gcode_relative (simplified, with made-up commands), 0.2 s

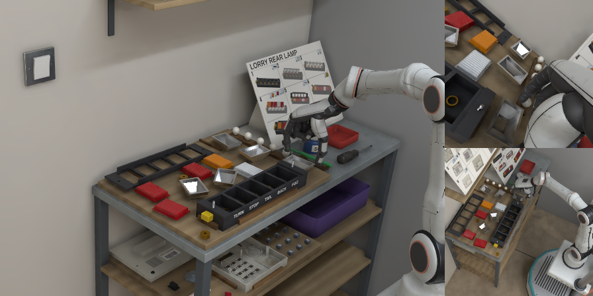R 631 -184 85, 0 0 -100, 99 11 0, 61, tips 21 10 176, 21 123 178, 9 62 105, -14 57 94, -31 56 85. Camera -462 1258 969, 63 -63 -45, -68 -73 7

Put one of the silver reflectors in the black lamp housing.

G91 G1 X6.2 Y3.8 Z-2.3
